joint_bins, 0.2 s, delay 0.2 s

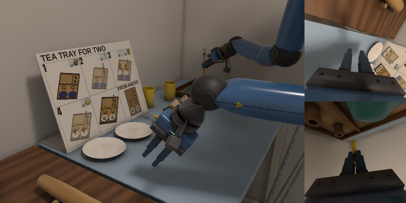R joints 58 5 89 26 -44 -32, 438 -652 131, 67 -48 -57, 59 81 0, 10. L joints 2 -19 112 7 -59 -102, 440 204 68, 56 -9 -82, 81 -12 57, 22. Torso joints 742. Base. Camera 256 747 411, 30 -89 -33, -95 -32 0

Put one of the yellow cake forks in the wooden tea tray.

131 131 120 137 132 119 0 129 128 128 129 128 127 60 128 128 128 128
